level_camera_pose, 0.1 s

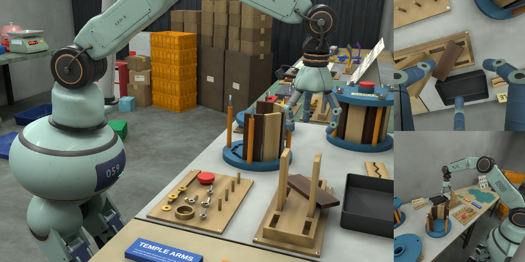R 283 321 959, -1 100 0, 92 0 38, 88, tips 0 -52 146, 45 26 147, -45 26 147. Base. Camera 516, 0 33 94, 100 0 0
R571580490499600500592500538088t500500500i500500500m500500500 B500500500

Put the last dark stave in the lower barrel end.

R571593484500600500593500538088m500501500
